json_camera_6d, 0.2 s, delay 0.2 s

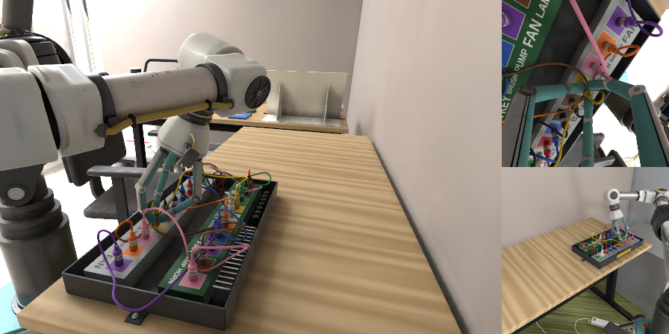R -174 90 552, -40 84 37, -89 -45 6, 7, tips 0 -8 197, 9 2 198, -7 10 199. Base. Camera 346, 2 -93 -36
{"arm": {"position": [-0.174, 0.090, 0.552], "rotation": [-0.221, 0.307, -0.926, -0.891, -0.449, 0.064], "gripper": 0.007, "thumb": [0.000, -0.008, 0.197], "index": [0.009, 0.002, 0.198], "middle": [-0.007, 0.010, 0.199]}, "base": [0.000, 0.000, 0.000]}

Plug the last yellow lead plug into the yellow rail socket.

{"arm": {"position": [-0.175, 0.096, 0.555], "rotation": [-0.222, 0.308, -0.925, -0.891, -0.449, 0.064], "gripper": 0.010, "thumb": [0.000, 0.004, 0.193], "index": [-0.013, -0.007, 0.189], "middle": [0.012, -0.007, 0.189]}, "base": [0.000, 0.000, 0.000]}
